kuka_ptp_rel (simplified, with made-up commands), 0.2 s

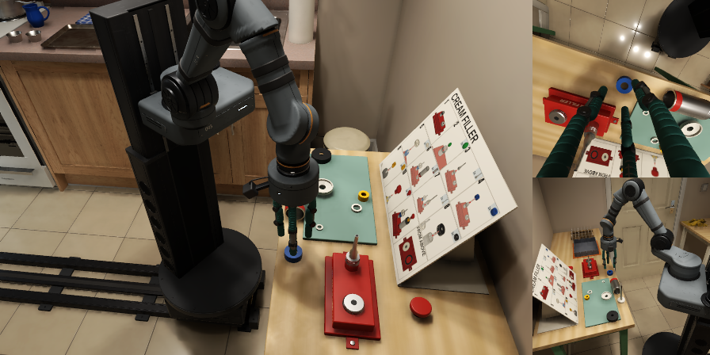R joints 34 -31 28 121 -9 32 -106, 520 -109 935, 5 -1 -100, -99 -9 -5, 56. Torso joints 798. Base. Camera 863 -567 1615, -51 55 -66, 75 66 -2

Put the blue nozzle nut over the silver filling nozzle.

PTP_REL {A1 0.36, A2 -0.03, A3 3.49, A4 -0.90, A5 1.14, A6 -1.30, A7 -2.72}
